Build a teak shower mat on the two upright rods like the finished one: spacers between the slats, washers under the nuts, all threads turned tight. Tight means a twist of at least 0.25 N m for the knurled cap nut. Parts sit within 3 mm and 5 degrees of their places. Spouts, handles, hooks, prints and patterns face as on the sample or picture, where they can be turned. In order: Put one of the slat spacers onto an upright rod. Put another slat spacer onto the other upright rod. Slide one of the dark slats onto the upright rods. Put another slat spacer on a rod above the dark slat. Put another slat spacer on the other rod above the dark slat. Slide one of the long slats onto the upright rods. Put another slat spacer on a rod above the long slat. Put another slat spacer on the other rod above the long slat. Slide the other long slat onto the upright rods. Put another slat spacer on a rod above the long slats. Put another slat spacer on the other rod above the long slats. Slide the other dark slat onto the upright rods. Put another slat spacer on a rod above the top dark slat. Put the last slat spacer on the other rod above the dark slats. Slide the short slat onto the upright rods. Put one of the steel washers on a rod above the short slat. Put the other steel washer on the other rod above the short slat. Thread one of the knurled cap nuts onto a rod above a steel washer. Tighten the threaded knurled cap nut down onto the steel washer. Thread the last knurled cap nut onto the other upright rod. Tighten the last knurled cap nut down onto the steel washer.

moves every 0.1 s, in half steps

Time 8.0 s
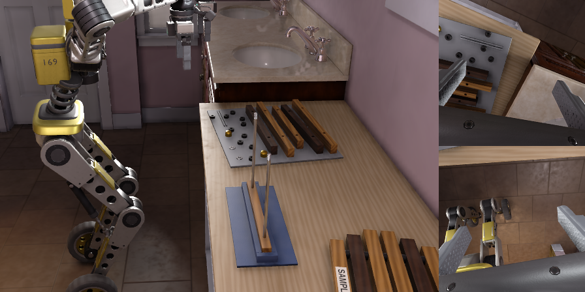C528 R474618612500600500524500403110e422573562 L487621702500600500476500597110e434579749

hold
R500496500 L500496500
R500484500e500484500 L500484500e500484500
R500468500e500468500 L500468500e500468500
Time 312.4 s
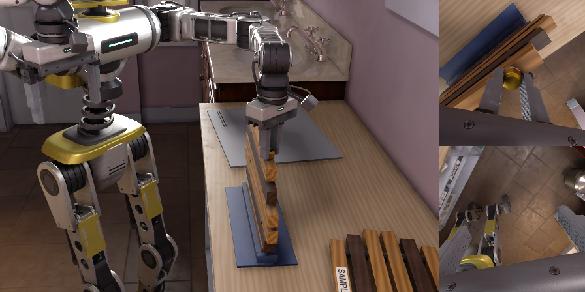C528 R434591454500600500438500421110e363544464 L529631490500600500419500441022e523582562

L499500502502612501500
L499502502502612501500
L499502502502612501500
L500502500502612501500
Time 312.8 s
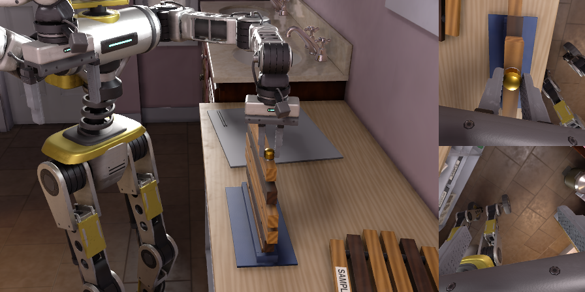C528 R434591454500600500438500421110e363544464 L529631490500600499402500520022e523582562

L500502500502612501500
L500502500502612501500
L499502502502612501500
L499502502500612500500
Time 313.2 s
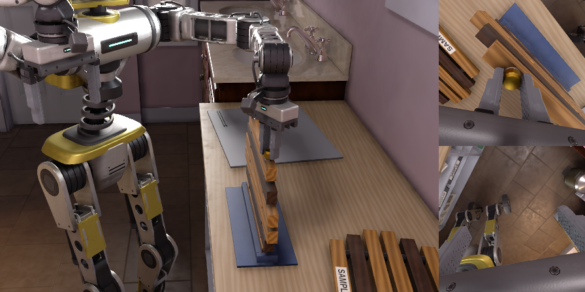C528 R434591454500600500438500421110e363544464 L529632490500600499449501586022e523582562

L500502500500612500500
L500502500502612501500
L500502500500612500500
L500502500500612500500
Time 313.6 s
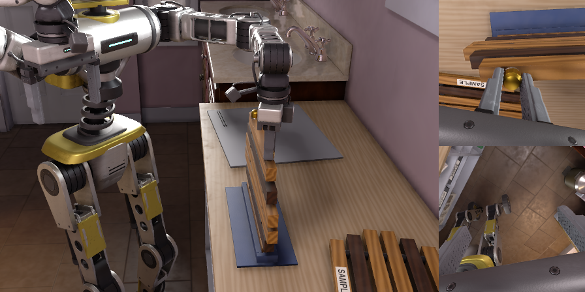C528 R434591454500600500438500421110e363544464 L529632490500600500530500595022e523582562

L500502500500612500500
L500502500500612500500
L500502500500608500500
L500502500500588500500
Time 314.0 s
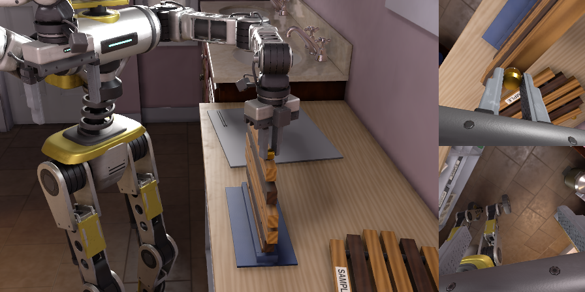C528 R434591454500600500438500421110e363544464 L529632490500600500589500545022e523582562

L500502500500564500500
L500502500500536500500
hold
hold
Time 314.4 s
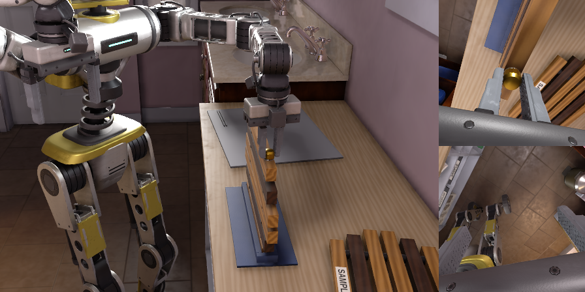C528 R434591454500600500438500421110e363544464 L529632490500600500597500523022e523582562

L500502500500498500512
hold
L500500500
L500498500500500500500
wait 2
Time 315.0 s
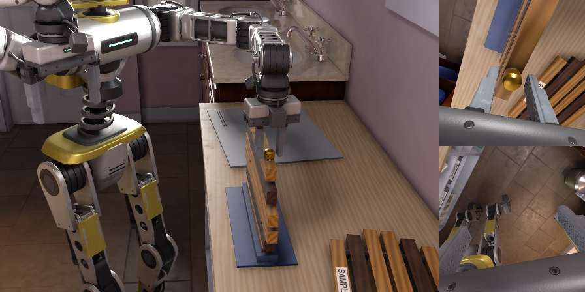C528 R434591454500600500438500421110e363544464 L529632490500600500597500524034e523582562

hold
L500500500500454500500
L500500500500408500500
L500500500500390500500
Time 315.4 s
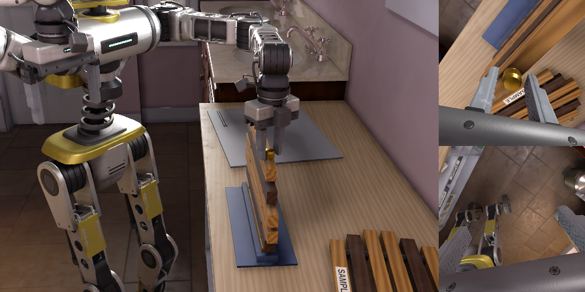C528 R434591454500600500438500421110e363544464 L529632490500600500578500563034e523582562

L500500500500388500500
L500500500500388500500
L500500500500388500500
L500500500500388500500
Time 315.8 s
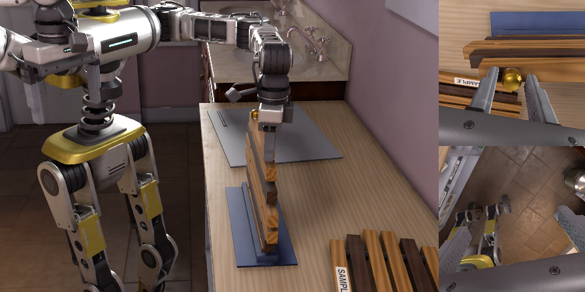C528 R434591454500600500438500421110e363544464 L529632490500600500506500600034e523582562

L500500500501388498500
L502500501501388498500
L500500500500388500500
L500500500500388500500
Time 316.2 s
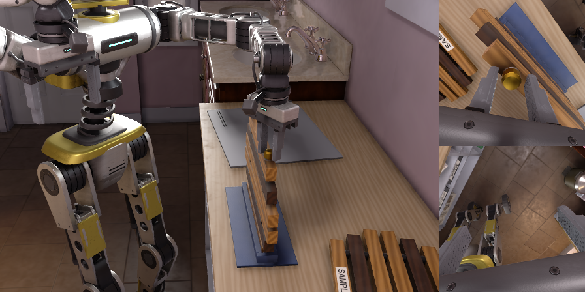C528 R434591454500600500438500421110e363544464 L529632490500600500430500571034e523582562

L500500500500388500500
L500500500500388500500
L500500500500388497500
L500500500501388498500
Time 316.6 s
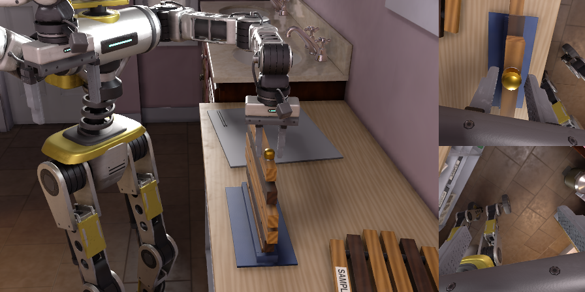C528 R434591454500600500438500421110e363544464 L529632490500600500400500495034e523582562

L500500500500388500500
L500500500500388500500
L500500500500388500500
L500500500500388500500
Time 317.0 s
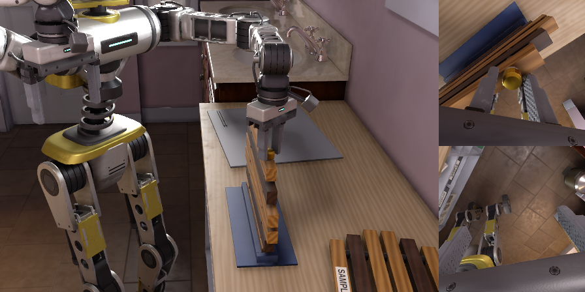C528 R434591454500600500438500421110e363544464 L529632490500600500437500423034e523582562

L500500500501388498500
L500500500501388498500
L500500500500390500500
L500500500500390500500
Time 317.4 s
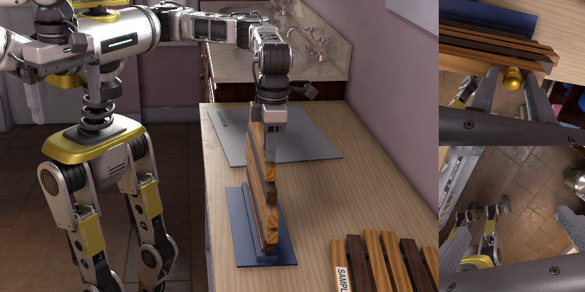C528 R434591454500600500438500421110e363544464 L529632490500600500514500401034e523582562

L500500500500388500500
L500500500500388500500
L500498500501388498500
L500500500501388498500
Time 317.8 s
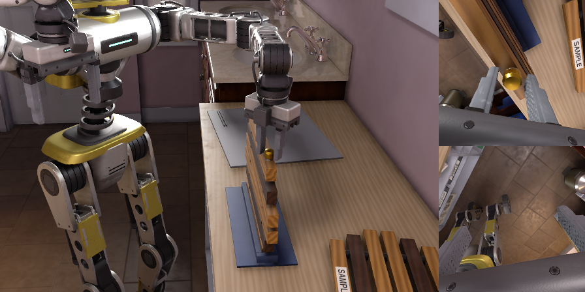C528 R434591454500600500438500421110e363544464 L529632490500600500577500436034e523582562

L500500500500396500500
L502500501500434500500
L500500500500476500500
hold
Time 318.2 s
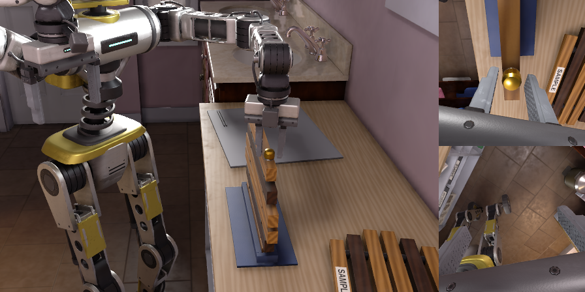C528 R434591454500600500438500421110e363544464 L529632490500600500598500481034e523581562

hold
L500500500500500500466
hold
hold
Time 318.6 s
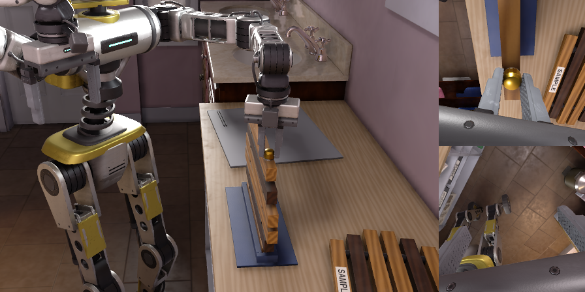C528 R434591454500600500438500421110e363544464 L529632490500600500598500481022e523581562

hold
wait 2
L500500500500524500500
L500500500500552500500
L500500500500580500500
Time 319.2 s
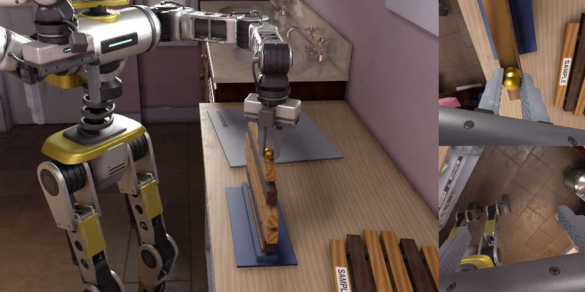C528 R434591454500600500438500421110e363544464 L529632490500600500590500457022e523582562

L500500500500600500500
L500500500500608500500
L500500500500610500500
L500500500502612501500
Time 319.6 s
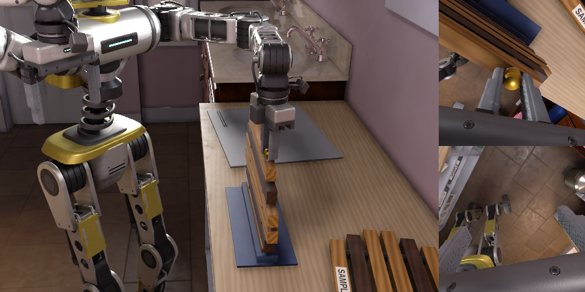C528 R434591454500600500438500421110e363544464 L529632490500600500531500405022e523582562

L500500500502612501500
L500500500500612500500
L500500500502612501500
L500500500502612501500
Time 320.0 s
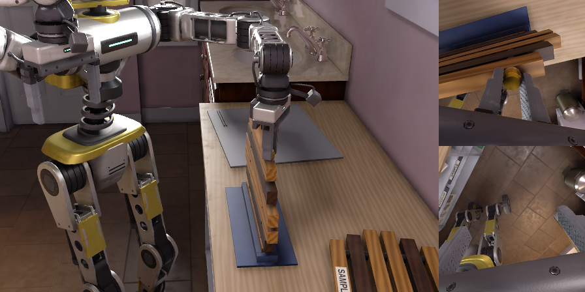C528 R434591454500600500438500421110e363544464 L529632490500600500450500413022e523582562

L499500502502612501500
L499500502502612501500
L500500500502612501500
L500500500502612501500
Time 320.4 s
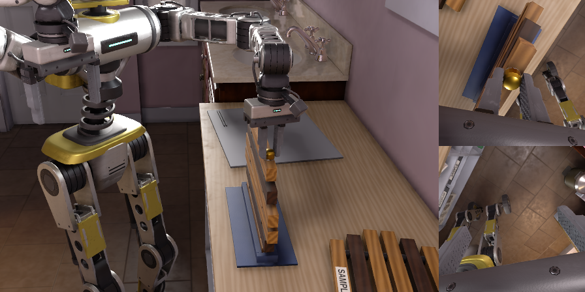C528 R434591454500600500438500421110e363544464 L529632490500600499402500479022e523582562

L500500500502612501500
L499502502500612500500
L499502502501612498500
L500502500501612498500
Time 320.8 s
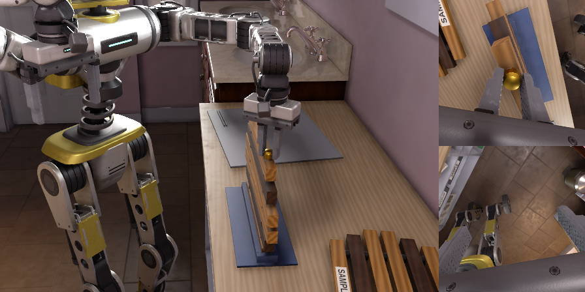C528 R434591454500600500438500421110e363544464 L529632490500600500419500558022e523582562

L502502501500612500500
L502502501500612500500
L502502501500612500500
L500502500500612500500
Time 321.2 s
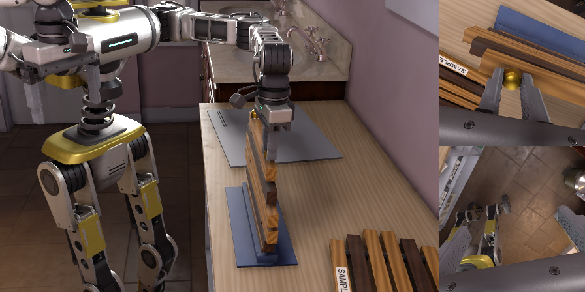C528 R434591454500600500438500421110e363544464 L529632490500600500489500599022e523582562

L500502500500612500500
L500502500500612500500
L500502500500612500500
L500502500500612500500
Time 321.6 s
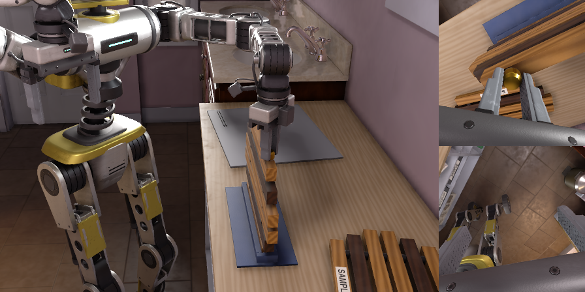C528 R434591454500600500438500421110e363544464 L529632490500600500566500575022e523582562

L500502500500608500500
L500502500500590500500
L500502500500566500500
L500502500500534500500
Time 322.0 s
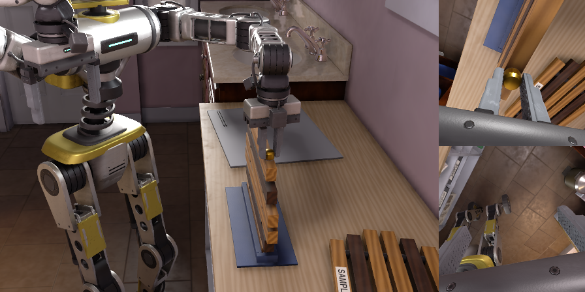C528 R434591454500600500438500421110e363544464 L529632490500600500597500525022e523582562

L500502500500512500500
hold
hold
L500502500500498500512
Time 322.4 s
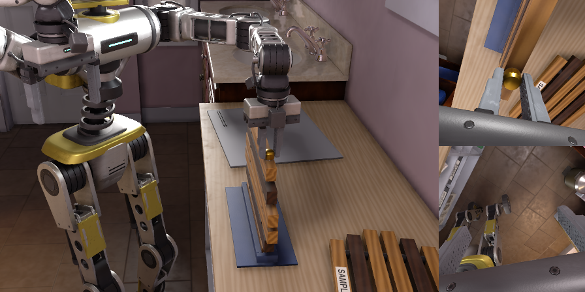C528 R434591454500600500438500421110e363544464 L529632490500600500597500523022e523582562

hold
hold
hold
L500498500
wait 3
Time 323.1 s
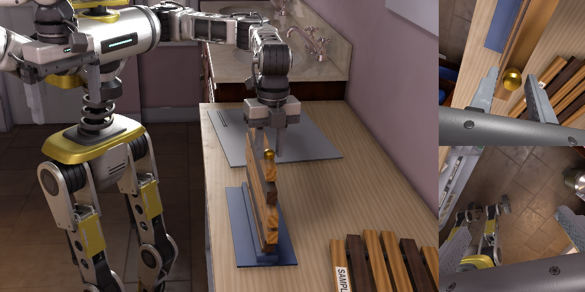C528 R434591454500600500438500421110e363544464 L529632490500600500597500523034e523582562

L500500500500466500500
L500500500500432500500
L500500500500408500500
L500500500500396500500
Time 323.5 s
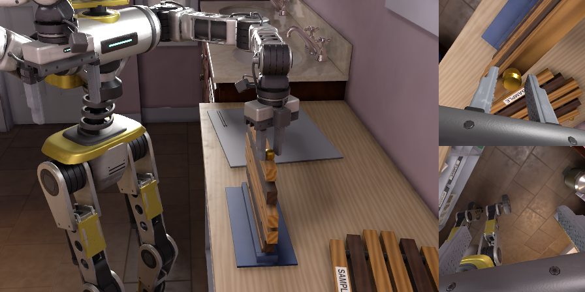C528 R434591454500600500438500421110e363544464 L529632490500600500579500562034e523582562

L500500500500390500500
L500500500500388500500
L500500500500388500500
L500500500500388500500
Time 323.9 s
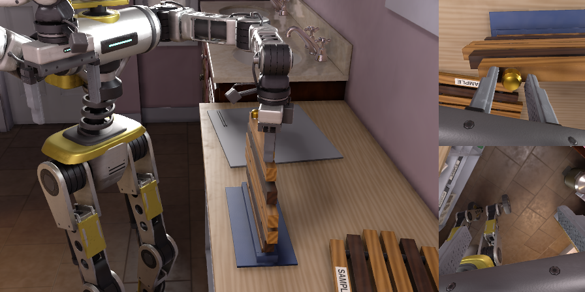C528 R434591454500600500438500421110e363544464 L529632490500600500508500600034e523582562

L500500500500388500500
L500500500500388500500
L500500500501388498500
L500500500501388498500
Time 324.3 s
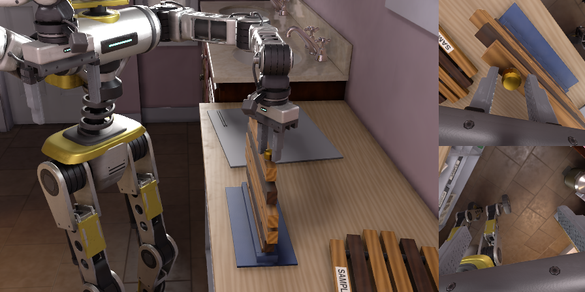C528 R434591454500600500438500421110e363544464 L529632490500600500431500572034e522582562

L500500500498388499500
L500500500498388499500
L502500501500388500500
L500500500500388500500
